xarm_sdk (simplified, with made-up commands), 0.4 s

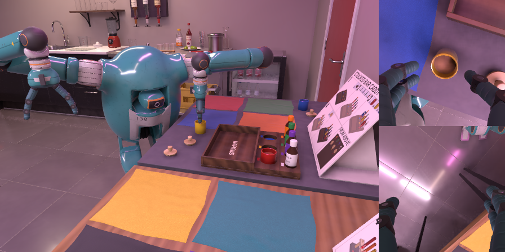R 328 -380 192, 0 0 -100, 0 100 0, 126, tips 0 -75 146, 12 74 147, -12 74 147. L 295 179 82, -14 5 -99, 89 -42 -15, 68, tips 0 43 146, 12 -42 146, -12 -42 147. Base. Camera 1298 -259 485, -86 33 -38, 37 93 -2
right.set_servo_cartesian([328.4, -380.3, 192.4, 180.0, 0.0, 179.9])
right.set_gripper_position(850)
right.move_thumb(0.0, -74.9, 145.6)
right.move_index(11.5, 73.6, 146.7)
right.move_middle(-11.5, 73.6, 146.7)
left.set_servo_cartesian([295.2, 178.9, 82.4, -171.6, 0.9, 64.9])
left.set_gripper_position(458)
left.move_thumb(0.0, 43.0, 145.5)
left.move_index(11.5, -42.0, 146.5)
left.move_middle(-11.5, -42.2, 146.8)
base.move(0.0, 0.0, 0.0)

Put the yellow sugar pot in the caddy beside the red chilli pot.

left.set_servo_cartesian([295.4, 178.9, 57.7, -171.6, 0.9, 64.8])
left.set_gripper_position(443)
left.move_thumb(0.0, 42.9, 145.5)
left.move_index(11.5, -40.3, 146.5)
left.move_middle(-11.5, -40.5, 146.8)
